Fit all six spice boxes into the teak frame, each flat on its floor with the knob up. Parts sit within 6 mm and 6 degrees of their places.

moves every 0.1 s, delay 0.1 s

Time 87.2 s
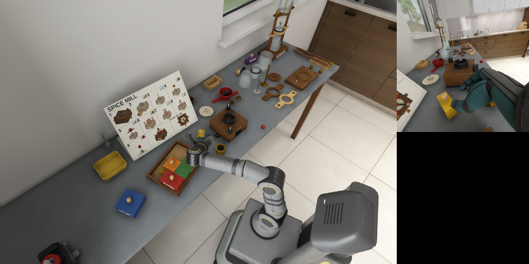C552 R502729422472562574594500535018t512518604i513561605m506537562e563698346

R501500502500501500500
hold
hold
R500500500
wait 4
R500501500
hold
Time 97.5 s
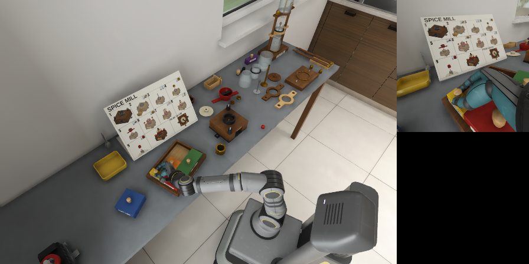C552 R447736377421561507508499600011t513523605i513557606m506536555e561698343

Rm500500505
Rm500500502
Rm500500502
Rm500500502
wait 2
R500491501t500497500i500502500
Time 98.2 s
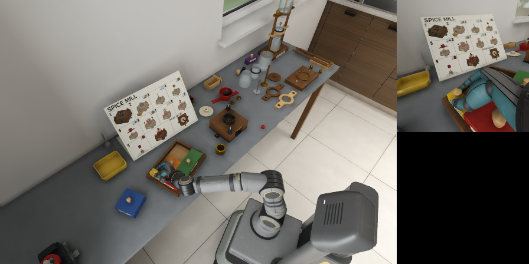C552 R447736377421561507508499600014t512521605i513559606m506536562e561698343

R500481501
R500467501
R500459500
R500459500
R500464500
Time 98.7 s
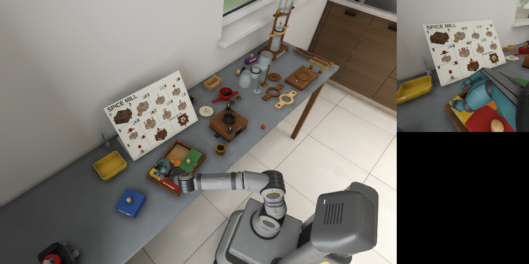C552 R447725377421561507508499600018t512518605i513560606m506536562e562697342

R500476500
hold
hold
hold
hold
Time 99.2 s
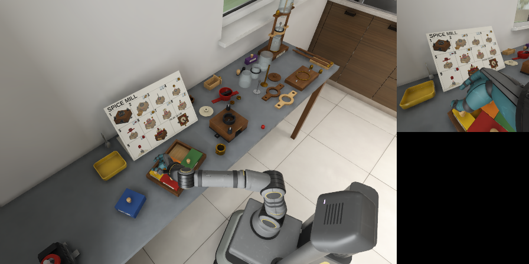C552 R447719377421561507508499600018t512518605i513560606m506536562e562697342

hold
R500498501
R500493501e500493501
R500484501e500484501
R500475501e500476501
R500467501e500472501
R500465501e500471500
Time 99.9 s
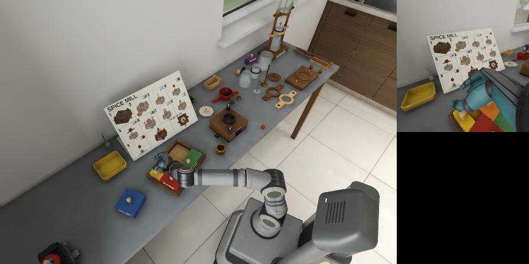C552 R447714377421561507508499600018t512518605i513560606m506536562e562692343

R500467501e500471500
R500469501e500471500
R500470501e500471500
R500471501e500471500
R500471501e500471500
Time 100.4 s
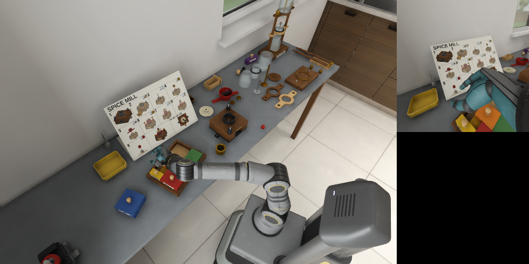C552 R447702377421561507508499600018t512518605i513560606m506536562e562681343

R500472501e500471500
R500474501e500471500
R500480501e500473500
hold
hold
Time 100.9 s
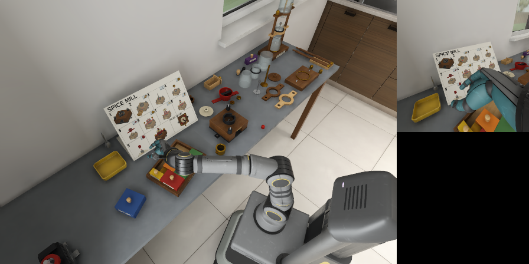C552 R447692377421561507508499600018t512518605i513560606m506536562e562670343

hold
hold
hold
B500499500
B500496499
B499491498
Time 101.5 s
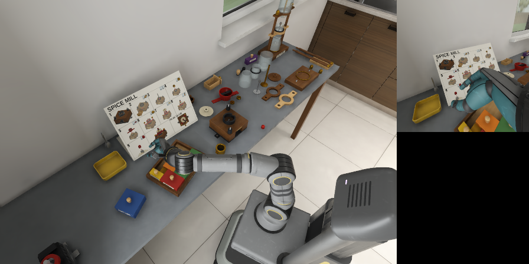C552 R447691377421561507508499600018t512518605i513560606m506536562e562670343

B499486497
B499480496
B499474495
B498469494
B497464493
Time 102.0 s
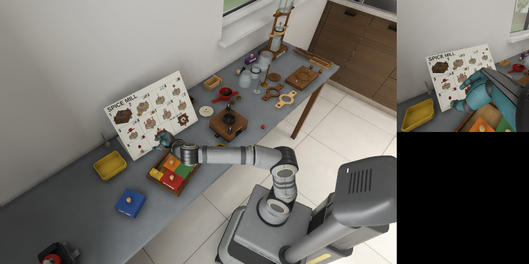C552 R453692387421561508509499600018t512518605i513560606m506536562e566670350

B497460492
B497455491
B497450490
B496445489
B496442489
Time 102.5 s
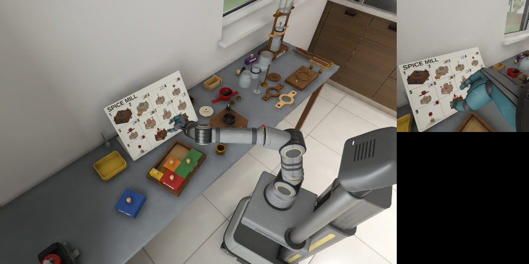C552 R467691411422561510512499599018t512518605i513560606m506536562e578670369

B495438488
B495435487
B495432486
B495429486
R500500501 B495427486
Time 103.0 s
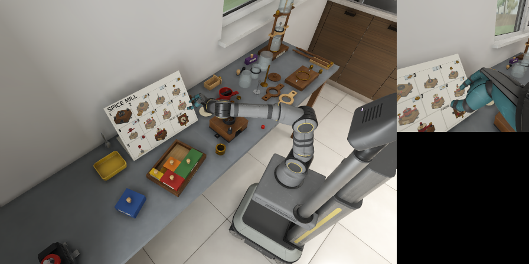C552 R488691444422561514517499599018t512518605i513560606m506536562e597670396

B495425485
B494423485
B494422484
B494421484
B494421484
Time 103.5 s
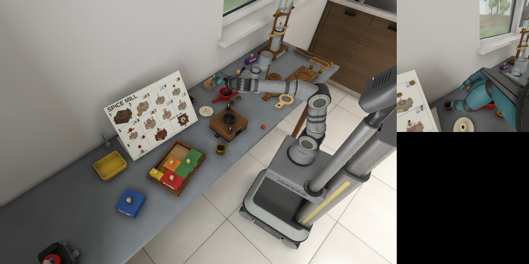C552 R515691483423561518522499597018t512518605i513560606m506536562e621670429

B494420485
B494421485
B494421484
B494423484
B495424485
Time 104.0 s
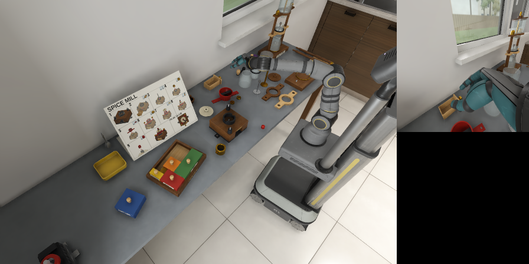C552 R545692521424561522528499596018t512518605i513560606m506536562e648670461

B495426486
B495428486
B495431486
B495434487
B495437487
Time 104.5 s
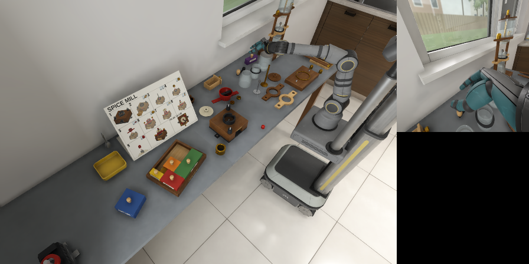C552 R575691554425561526532499595018t512518605i513560606m506536562e675670490

B495441488
B496445489
B497449490
B497453491
B497457492
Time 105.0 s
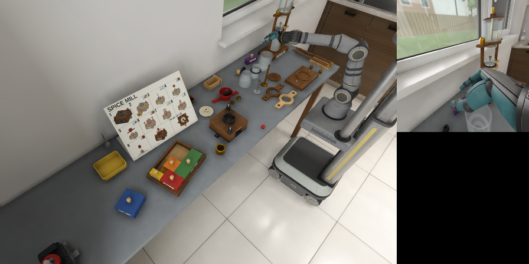C552 R599691579427561529536499593018t512518605i513560606m506536562e697670511

B497462492
B498467493
B498473495
B499478496
B499484497
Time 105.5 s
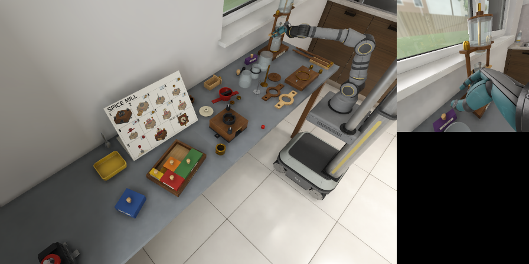C552 R614692594427561531538499592018t512518605i513560606m506536562e712670525

B499489497
B499494499
hold
hold
hold
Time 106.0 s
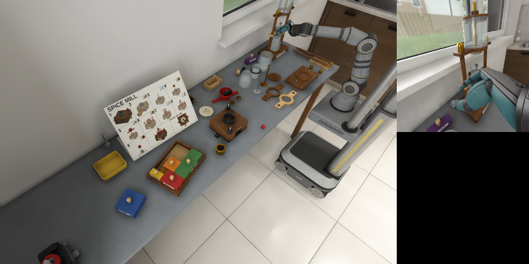C552 R618691597427561531539499592018t512518605i513560606m506536562e716670528

hold
R493501504500496500500
R485503507500492500500
R476512512500487500500
R469521516499482500500
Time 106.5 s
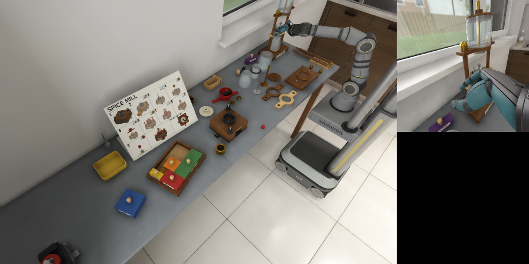C552 R615692598426561528535499594018t512518605i513560606m506536562e715670529

R466530517499479500500
R465536518499477500500
R466540517500477501500
R467543516500476501500
R470545515500476501500
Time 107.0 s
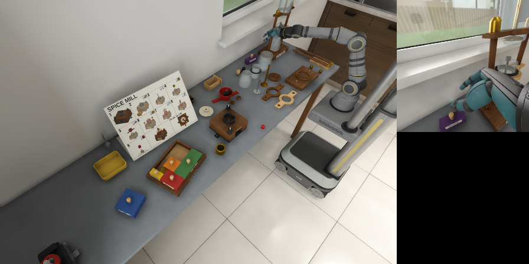C552 R601706604422562504505500600018t512518605i513561606m506536562e708675541

R472547514500476501500
R476549512499476500500
R480548511499477501500
R486541509499481501500
R491531507500485501500
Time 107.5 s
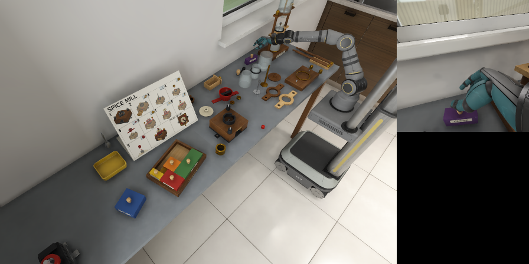C552 R592724607424562480475501597018t512518605i513561606m506536562e706686558

R495519504500491501500
R498511502
R499505501500497501500
hold
R500501500500499500500
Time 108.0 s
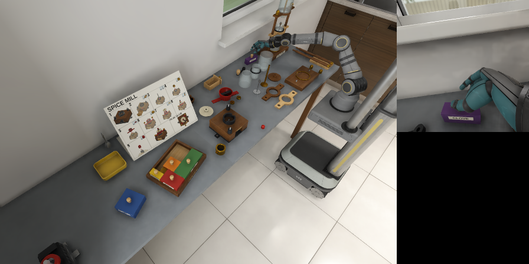C552 R591729608426562474467500594018t512518605i513561606m506536562e706691564

hold
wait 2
R501509500
R500518500500499500500t500503500i500498500
R500524499
R500524499
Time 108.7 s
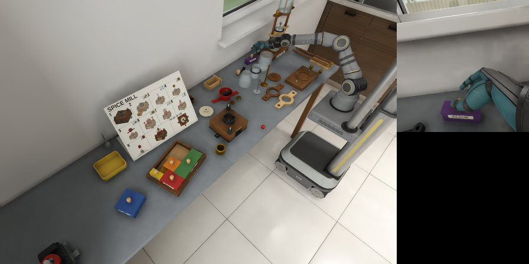C552 R591732608426562473466500594016t512519605i513560606m506536562e706693565

R500516499500499501500
hold
hold
Rt500504499i500495499
Rt500506500i500493500
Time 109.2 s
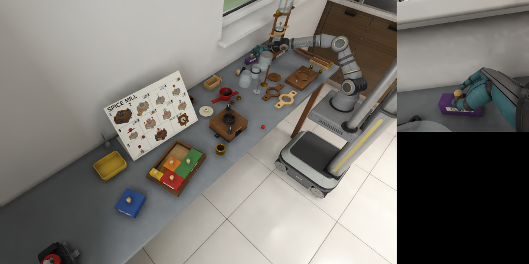C552 R590737608426561473465500594014t512521605i513559606m506536562e706693565

hold
Rt500504500i500494500
Rt500502499
Rt500505498i501494498
Rt501508498i502492497m500500498
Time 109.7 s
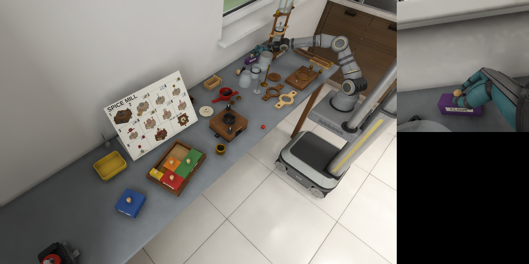C552 R590738608426561473465500594007t513525605i513552606m506536562e706693565

Ri501493497m500500497
Rt501509498i501493498
Rm500500497
Rt501508498m500500497
hold
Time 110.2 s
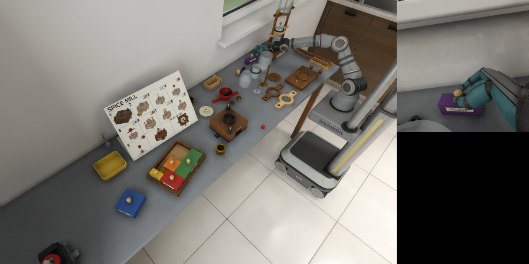C552 R590738608426561473465500594005t513526604i513552606m506536558e706693565

Ri501492498m500500497
R500498501
R500487501
R500474500
R500458495m500501499e505491495
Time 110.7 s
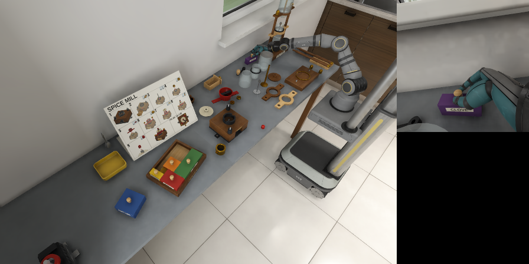C552 R590736608426561473465500594005t513526605i513552606m506536555e706694565

R499446489500499499500e504487490
R498437479e504482484
R497433470
R498431463500499500500
R501431461
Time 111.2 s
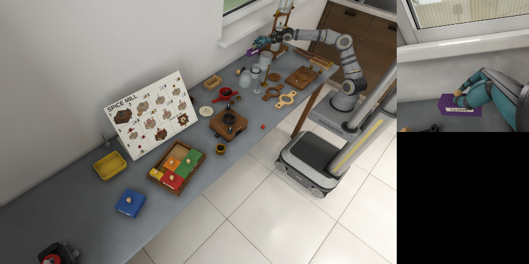C552 R589715602427562472465500594006t513526605i513552606m506537554e707689562

R506432461500499500500
R512433462500498500500
R523439468
R535447477e530483488
R548462493499498500500e542488498
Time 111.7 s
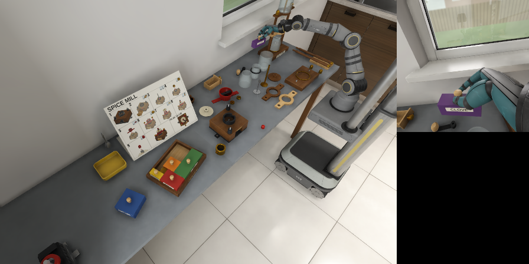C552 R593691588427562471463500593006t513526605i513552606m506537554e710681553

R556475508e550495507
R555487518e549503514
R547495521e542507515
R532498517
hold
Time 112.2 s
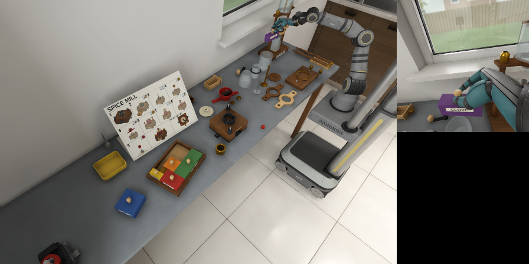C552 R613683591427562470462501593006t513526605i513552606m506537554e729679556

hold
hold
hold
hold
B500502500
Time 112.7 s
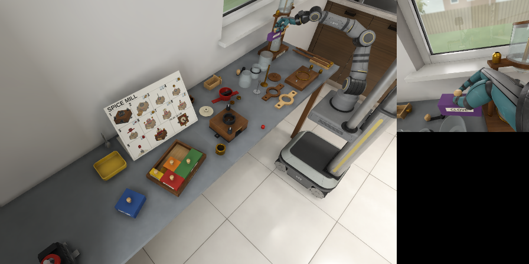C552 R615683592427562470462501592006t513526605i513552606m506537554e730680556

B500509502
R500500500 B500518504
B500529506
B501539508
B501548510
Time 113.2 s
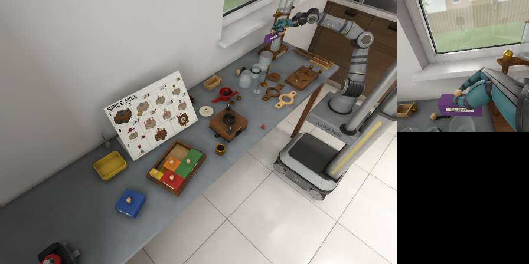C552 R606683583428561468460501592006t513526605i513552606m506537554e722680549

B501555512
B500561514
B500566515
B500570515
B501573515
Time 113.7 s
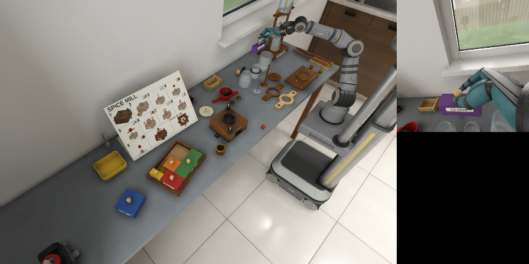C552 R583683557429562465456501590006t513526605i513552606m506537554e703680531

B501574516
B500573516
B500570515
B500567514
B501562513
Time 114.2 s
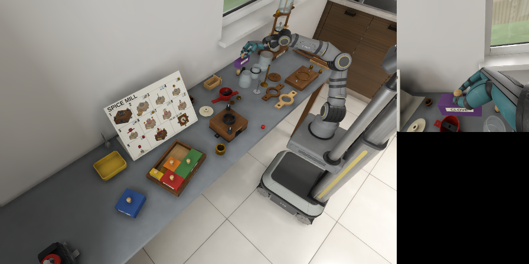C552 R554683522431562462452501588006t513526605i513552606m506537554e676680503

B500556512
B500548511
B500540509
B501530507
B501521504
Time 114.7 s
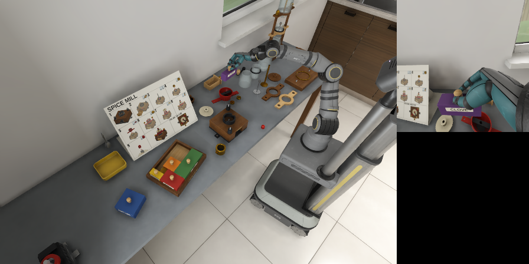C552 R534683496433562459448501586006t513526605i513552606m506537554e654680479

B500510502
B501506501
B503509502
B505519504
B507530507
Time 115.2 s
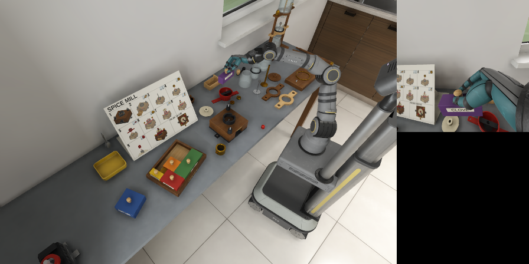C552 R531683492433561458448501585006t513526605i513552606m506537554e651680476

B510539509
B513547510
B514554511
B515560513
B516565515
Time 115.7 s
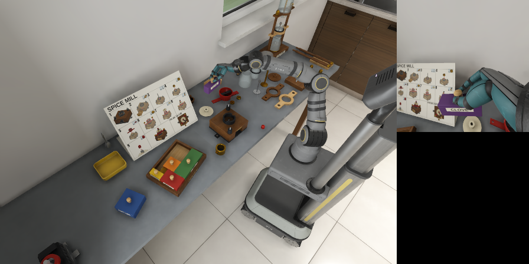C552 R511683473435562456445501583006t513526605i513552606m506537554e634680462

B517568515
B518571515
B518572515
B518571516
B518569515
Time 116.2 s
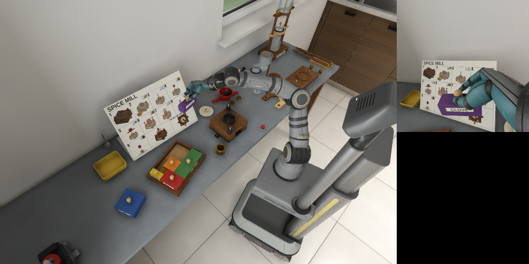C552 R480683440437562453440501580006t513526605i513552606m506537554e604680437

B517566515
B516561513
B514555512
B512548511
B510541509
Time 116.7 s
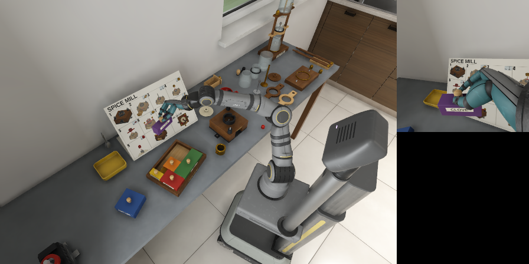C552 R455683410440562450436501577006t513526605i513552606m506537554e578680412

B508532507
B506523505
B504513503
hold
hold
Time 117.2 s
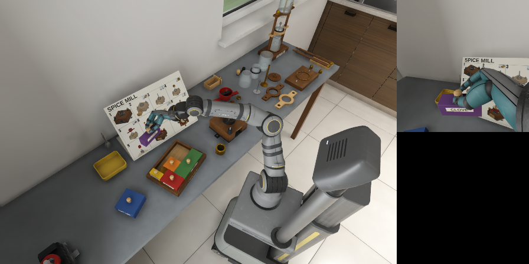C552 R445683398441562448435501576006t513526605i513552606m506537554e566680400

hold
hold
hold
R500501501
R500506501e500507500
